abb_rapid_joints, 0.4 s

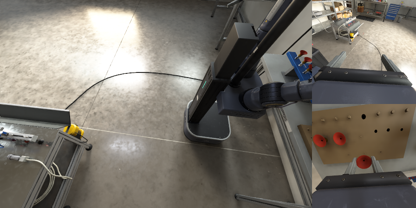R joints -2 31 -42 76 4 67 -34, 476 -458 93, 0 -1 -100, 1 100 -1, 43. L joints 113 -11 11 101 -58 89 -69, -169 475 297, -86 -32 -41, -35 94 0, 110. Torso joints 485. Base. Camera -504 -668 735, -7 49 -87, 99 14 0
T_ROB_R: MoveAbsJ [-2.1,31.4,-41.6,76.5,3.5,67.4,-33.7], vmax, fine, tool0;
T_ROB_R: g_MoveTo 42.8;
T_ROB_L: MoveAbsJ [112.9,-11.1,11.2,101.1,-58.3,88.5,-68.9], vmax, fine, tool0;
T_ROB_L: g_MoveTo 110.0;
Set_torso [485.1];
Set_base [0.0,0.0,0.0];

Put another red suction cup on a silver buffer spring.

T_ROB_R: MoveAbsJ [-19.0,24.7,-43.4,88.7,-2.5,65.7,-19.3], vmax, fine, tool0;
T_ROB_R: g_MoveTo 29.8;
T_ROB_L: MoveAbsJ [112.9,-11.1,11.2,101.0,-58.3,88.6,-68.9], vmax, fine, tool0;
